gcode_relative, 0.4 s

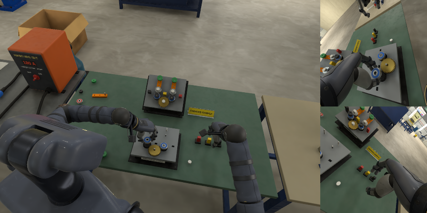R 570 -225 184, 0 0 -100, 87 50 0, 48, tips 15 15 124, 24 78 126, 6 78 125, -10 40 65, -21 39 59. L 443 45 120, 0 0 -100, -79 61 0, 29, tips 15 -23 124, 24 -68 125, 7 -67 125, -10 -43 56, -22 -42 51. Base. Camera 12 -259 938, 58 33 -74, 53 -85 4

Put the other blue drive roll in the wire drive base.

T1 G91 G1 X0.0 Y0.0 Z0.0 A0.0 B0.0 C0.0 S48.4
T2 G91 G1 X1.8 Y2.2 Z-5.5 A0.0 B0.0 C0.0 S14.3
